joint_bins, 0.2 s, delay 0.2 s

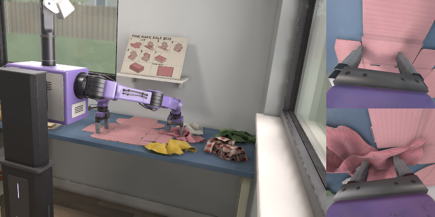R joints 72 50 93 50 -71 -70 14, 641 -472 17, 26 2 -97, -9 100 0, 70. L joints 79 9 79 81 -73 -89 10, 471 -39 15, 0 -2 -100, 100 1 0, 94. Torso joints 758. Base. Camera -1036 -935 629, 92 30 -25, 33 -94 7

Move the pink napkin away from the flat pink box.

134 135 128 143 127 120 140 190 128 128 128 129 128 128 128 255 128 128 128 128
